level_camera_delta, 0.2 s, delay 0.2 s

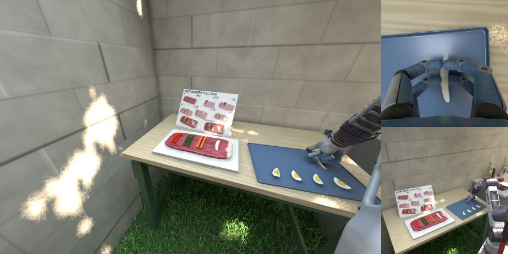R 652 445 509, 11 92 37, 96 0 -29, 0, tips 18 -10 128, 18 6 127, -18 14 131, -18 -14 131. Base. Camera 460, 0 46 89, 100 0 0

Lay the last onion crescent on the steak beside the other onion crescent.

R500475500500500500501t500500500i500499500m500491495r500509495 B500500500
